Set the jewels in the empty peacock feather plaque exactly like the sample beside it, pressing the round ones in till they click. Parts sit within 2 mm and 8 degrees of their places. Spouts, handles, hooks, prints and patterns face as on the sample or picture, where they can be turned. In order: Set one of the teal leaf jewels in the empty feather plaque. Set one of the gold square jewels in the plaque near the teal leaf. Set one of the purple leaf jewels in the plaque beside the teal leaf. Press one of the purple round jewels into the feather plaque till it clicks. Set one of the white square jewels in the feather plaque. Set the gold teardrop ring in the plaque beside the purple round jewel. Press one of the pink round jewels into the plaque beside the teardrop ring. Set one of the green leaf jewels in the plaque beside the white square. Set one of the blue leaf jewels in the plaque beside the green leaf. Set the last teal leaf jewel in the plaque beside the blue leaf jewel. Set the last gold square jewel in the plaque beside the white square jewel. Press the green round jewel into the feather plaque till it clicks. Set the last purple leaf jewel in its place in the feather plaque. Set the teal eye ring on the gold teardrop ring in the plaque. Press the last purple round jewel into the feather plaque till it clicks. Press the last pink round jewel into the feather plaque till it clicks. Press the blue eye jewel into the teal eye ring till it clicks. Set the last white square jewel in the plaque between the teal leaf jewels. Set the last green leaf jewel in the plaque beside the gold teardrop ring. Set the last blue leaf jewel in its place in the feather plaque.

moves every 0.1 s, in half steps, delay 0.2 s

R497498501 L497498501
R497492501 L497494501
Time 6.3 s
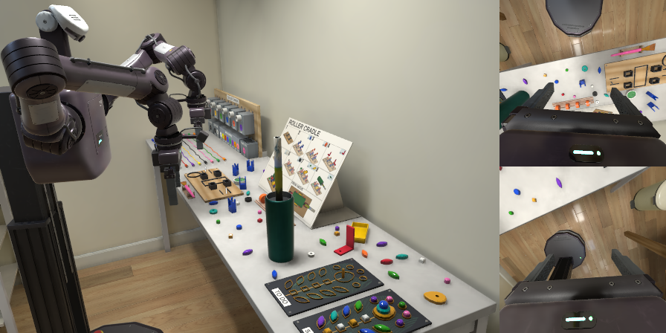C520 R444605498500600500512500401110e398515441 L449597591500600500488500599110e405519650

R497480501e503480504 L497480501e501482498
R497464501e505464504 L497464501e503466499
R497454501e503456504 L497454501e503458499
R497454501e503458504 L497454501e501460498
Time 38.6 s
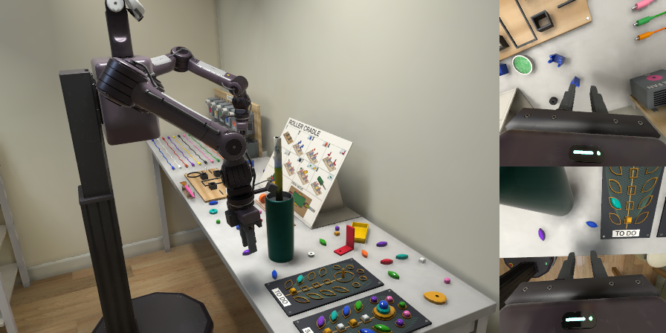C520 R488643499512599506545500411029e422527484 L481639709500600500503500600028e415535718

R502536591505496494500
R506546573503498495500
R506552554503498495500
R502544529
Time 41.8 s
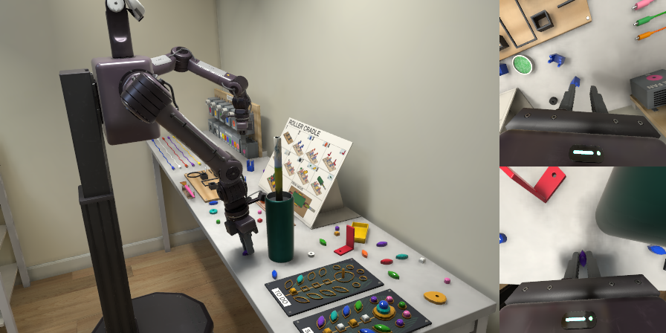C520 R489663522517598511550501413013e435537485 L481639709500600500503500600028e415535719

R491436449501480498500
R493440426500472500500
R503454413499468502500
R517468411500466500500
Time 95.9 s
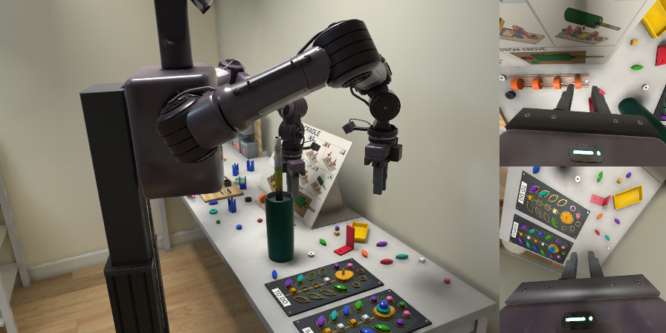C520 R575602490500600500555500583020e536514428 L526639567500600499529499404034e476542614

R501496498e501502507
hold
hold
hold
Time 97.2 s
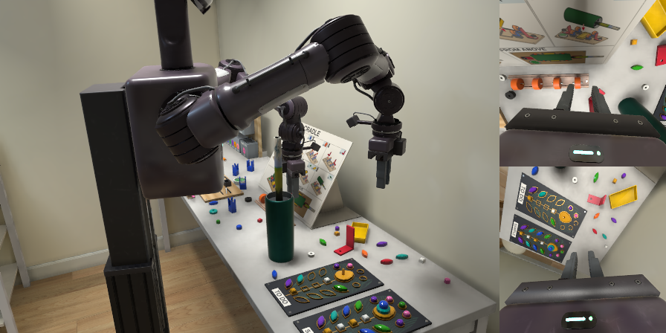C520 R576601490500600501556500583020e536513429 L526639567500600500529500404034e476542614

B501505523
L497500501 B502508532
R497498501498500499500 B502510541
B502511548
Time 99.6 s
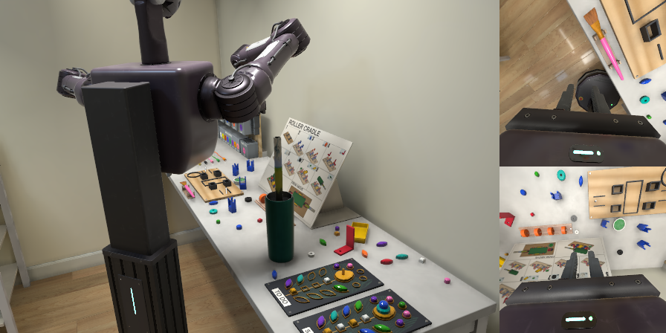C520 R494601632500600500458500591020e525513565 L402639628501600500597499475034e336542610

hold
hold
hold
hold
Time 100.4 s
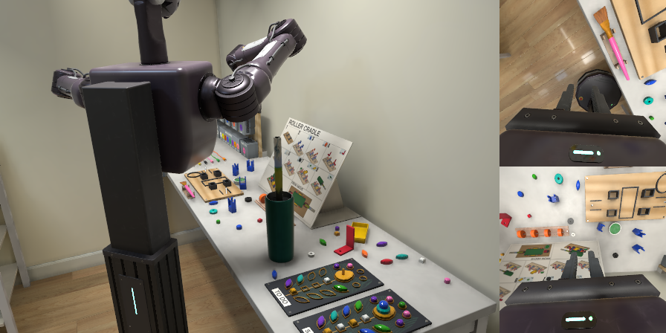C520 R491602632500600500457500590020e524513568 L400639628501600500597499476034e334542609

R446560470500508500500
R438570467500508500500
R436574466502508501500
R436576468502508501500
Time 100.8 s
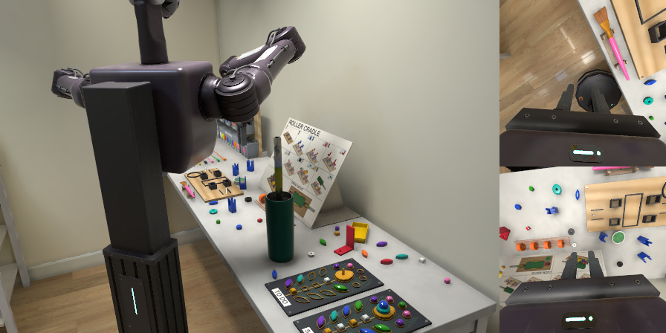C520 R478617626500600500463500593020e523520571 L400639628500600500597500476034e334542609

R440576468500508500500e471542529
R442578468500510500500
R444580469500510500500
R447582471500508500500
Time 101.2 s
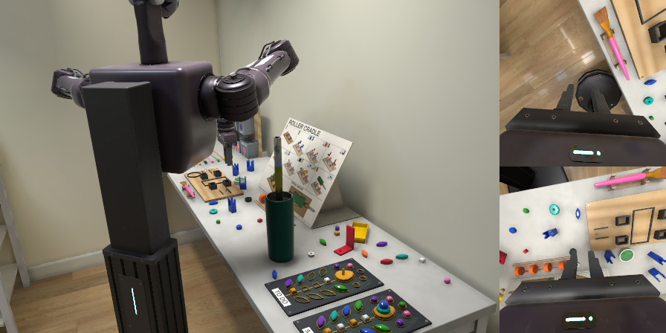C520 R466632620500600500469500595020e518530577 L400639628500600500597500476034e334542609

R451582473502506501500
R458578476502506501500
R467570480
R481552489500502500500
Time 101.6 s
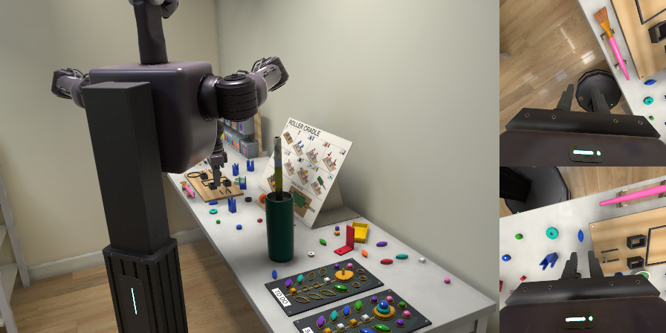C520 R454652614500600500474500597020e510543582 L400639628500600500597500476034e334542609

R492532494
R500514496
hold
hold
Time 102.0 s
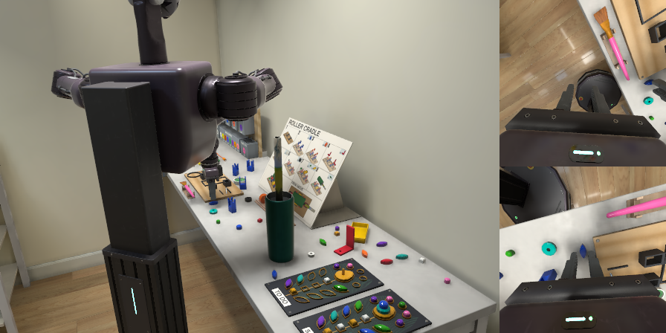C520 R452658613501600500475500597020e507549583 L400639628500600500597500476034e334542609

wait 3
R501498498
R500498500
hold
R501498498
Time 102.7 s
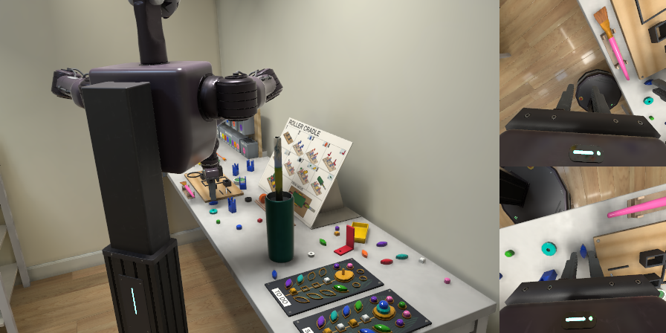C520 R453658613500600500475500597020e507549583 L400639628500600500597500476034e334542609

R502498496
hold
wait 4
R501508498502502501500e496498500
R501518498e493506501
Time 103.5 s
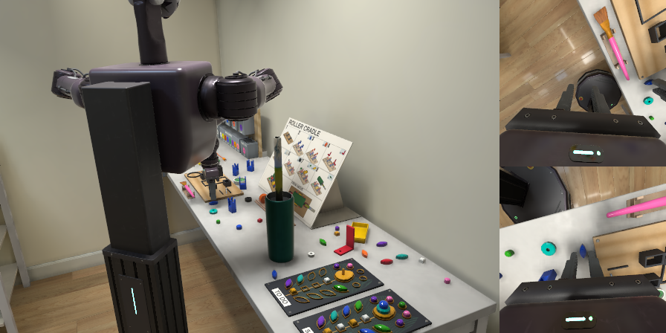C520 R453658613500600500475500597020e507549583 L400639628500600500597499476034e334542609

R501522498
R501520498500500500480
R501512498
R501506498
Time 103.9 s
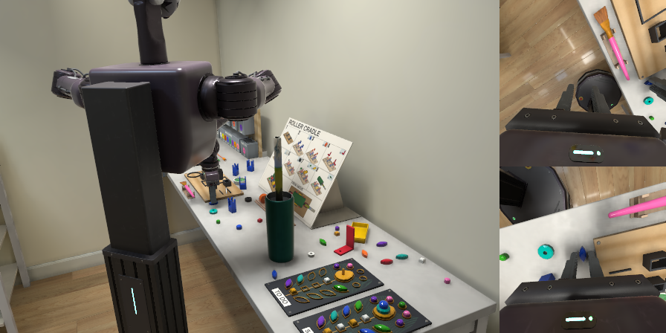C520 R453663613500600500476500597020e506551583 L400639628500600500597500476034e334542609

R501502498
hold
hold
hold
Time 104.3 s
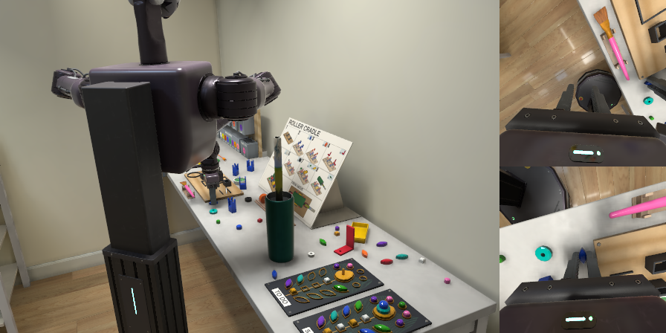C520 R453664613500600500476500597014e505551583 L400639628500600500597500476034e334542609

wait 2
R504484497
R507464499
R519440502
R529420505500502500500
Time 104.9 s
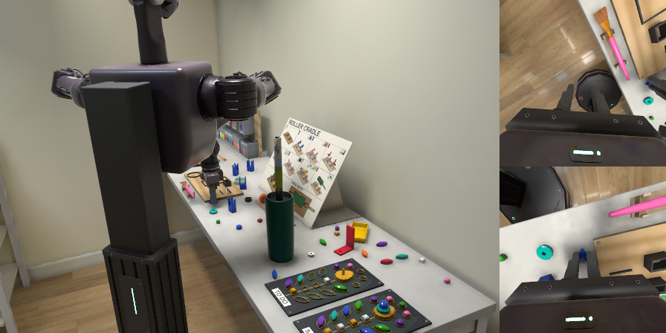C520 R453660614500600501476500597013e507549583 L400639628500600500597499476034e334542609

R536410508
R542410509500502500500e534444483
R546412510e534442479
R548412511497502501500e532442475
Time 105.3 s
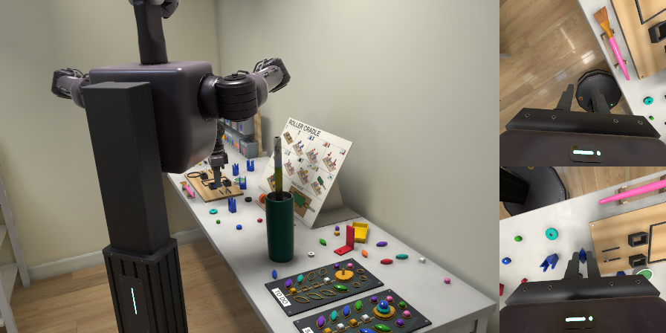C520 R461642616500600501477499597013e516537579 L400639628500600500597499476034e334542609

R549412509497504501500
R550412512500504500500
R551414513
R550416512500502500500e514446471
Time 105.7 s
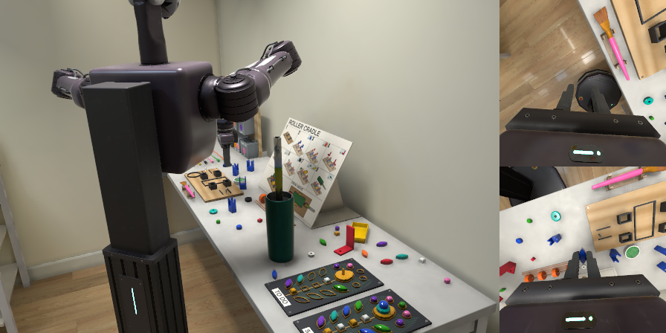C520 R471622619500600500479500598013e523525573 L400639628500600500597499476034e334542609

R546424510e504442473
R540436508500502500500e502454477
R529454505
R519472502500502500500
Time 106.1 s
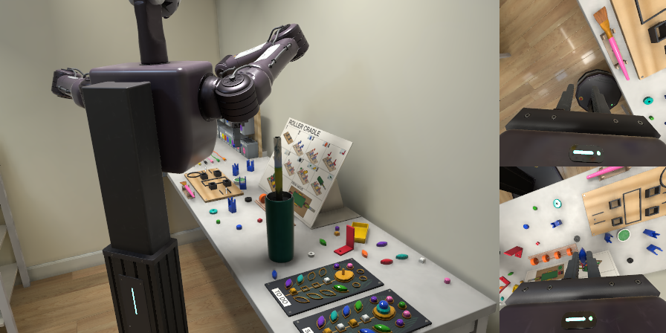C520 R481606622499600500480500598013e526514566 L400639628500600500597499476034e334542609

R509486500
hold
hold
hold
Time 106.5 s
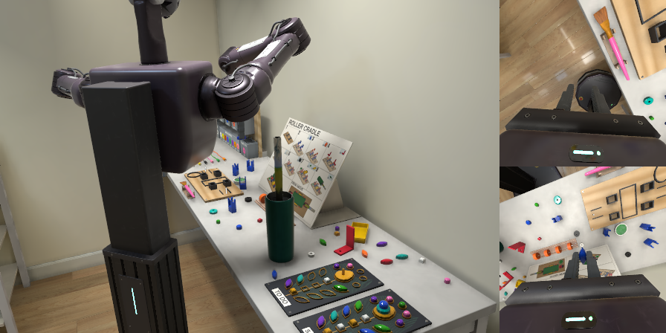C520 R483602623499600500481500598013e527512565 L400639628500600500597500476034e334542609

R502500496
hold
R504502497
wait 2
R500498496
hold
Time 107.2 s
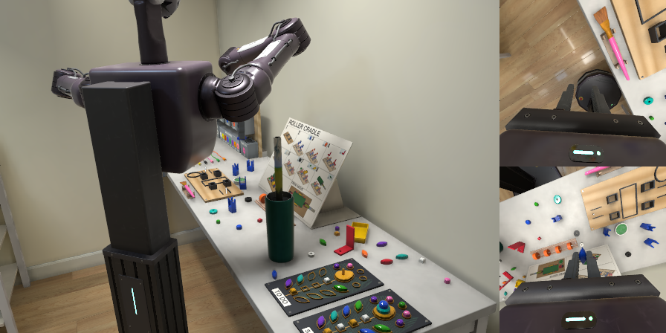C520 R483603623499600500481500598013e527512565 L400639628500600500597500476034e334542609

B500500499
B497498492
B492494479
B486491465
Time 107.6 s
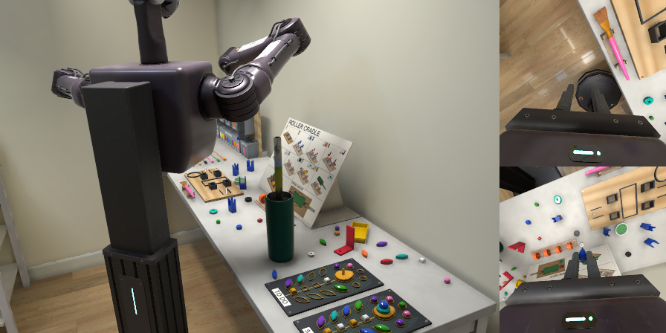C520 R484603622500600500482500598013e528512564 L401639628501600500597499476034e335542609

B481488452
B477485441
B473483434
B471483429
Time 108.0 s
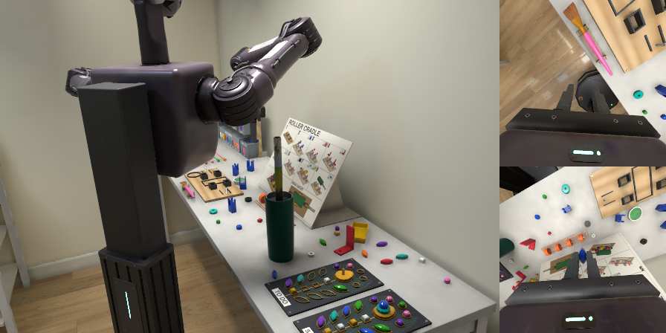C520 R500602604499600500496500600013e535512540 L419639622500600500593499462034e351542613

B471483428
B473483430
B475484436
B478486443
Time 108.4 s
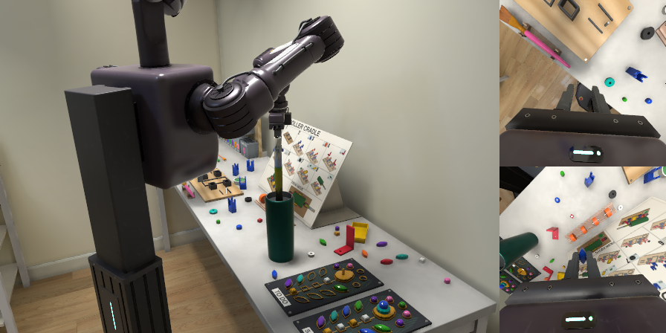C520 R521602568500600501520499598013e540512502 L446638605500600500581500441034e375542612

B482489453
B487492466
R497500501498500499500 B492495481
hold
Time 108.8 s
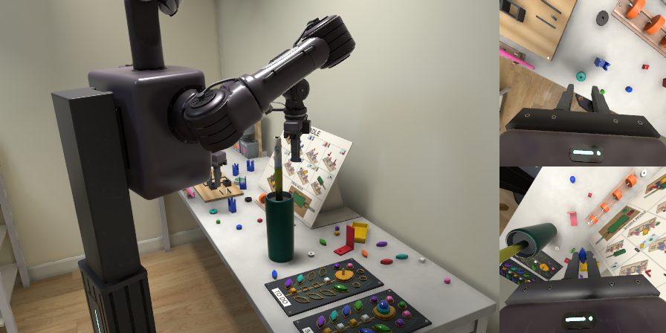C520 R529602548499600501532499595013e538512477 L459638594500600500573500432034e392542610

hold
R499498502
hold
hold
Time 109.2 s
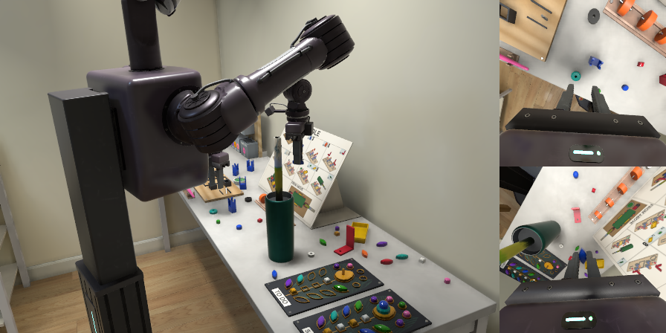C520 R529603548500600500533501595013e538512476 L459639594500600499572499431034e393542609

hold
hold
hold
hold
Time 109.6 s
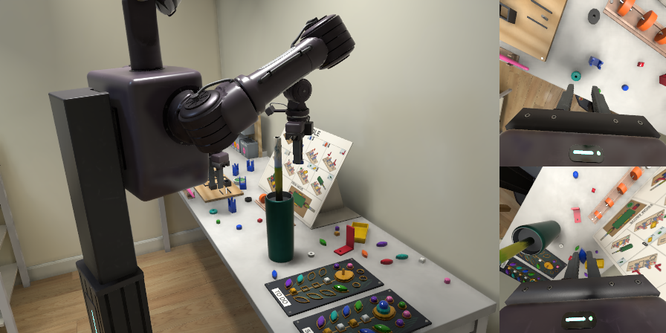C520 R529602547500600500533500594013e538512475 L459638593500600500572500431034e393542609

R506506483
R515516463500502500500
R527528438
R534540419500502500500
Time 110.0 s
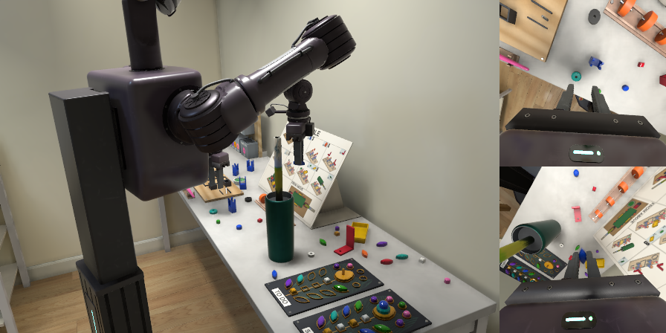C520 R530604544500600500533500594013e539513472 L459639593500600499572499431034e393542609

R532546407500504500500
R529548405500504500500e522520424
R523550407500504500500e516518424
R519550407
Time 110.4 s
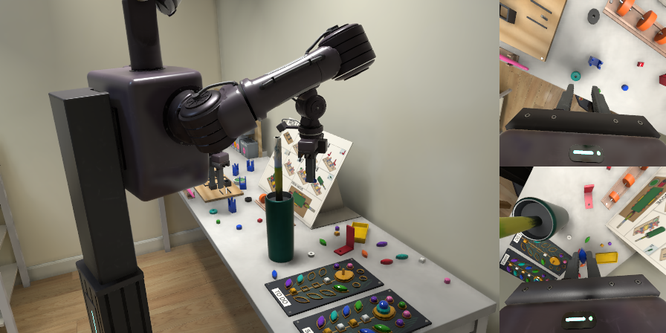C520 R539615523500600500536500593013e546517456 L460639593500600500572500431034e393542609

R514552405500504500500
R511554406
R506554406500502500500e501550421
R500556405498504499500e497554417
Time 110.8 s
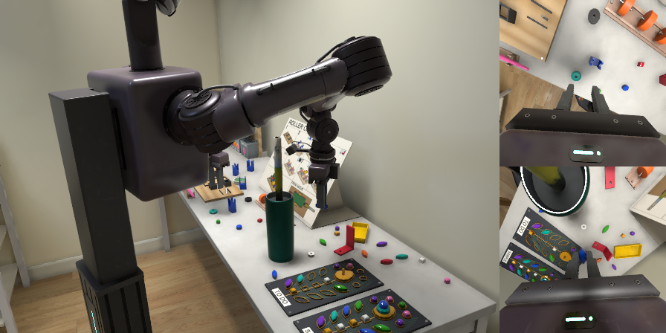C520 R542626505500600500538500593013e548524438 L459639593500600500572499431034e393542609

R495560407e490562418
R492560413500504500500e480568416
R489564415e472566418
R485566418501502498500e469552430
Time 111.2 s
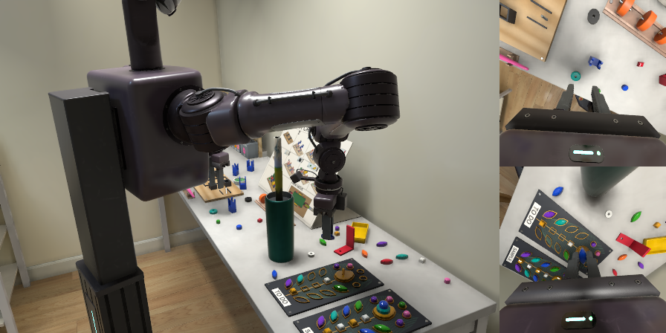C520 R542641483499600500541500591013e546538419 L460639593500600500572500431034e393542609

R485566429501502498500e468540445 Le504502502
R486562445500502500500e477528465
R490548464e488518488
R494532484
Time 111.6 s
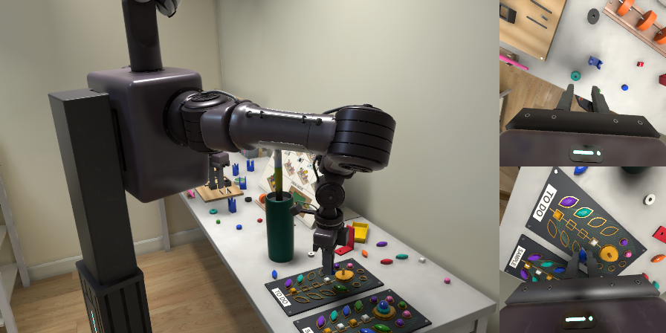C520 R539654470500600500542500591013e539547405 L460638593500600500572500431034e393542609

R498516495
hold
hold
hold
